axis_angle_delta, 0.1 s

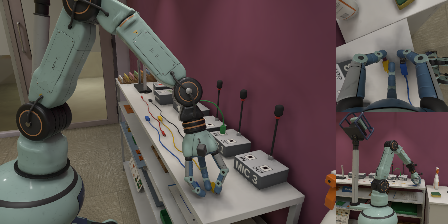R 371 -332 25, 11 -40 -91, -64 67 -37, 28, tips 0 -22 146, 19 11 147, -19 11 146. Base. Camera 113 -781 424, 29 89 -35, 95 -31 0

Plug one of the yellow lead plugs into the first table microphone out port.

position: 1.0 0.7 0.0; gripper: 2.8; thumb: 0.0 0.0 0.0; index: 0.0 0.0 0.0; middle: 0.0 0.0 0.1
base: 0.0 0.0 0.0
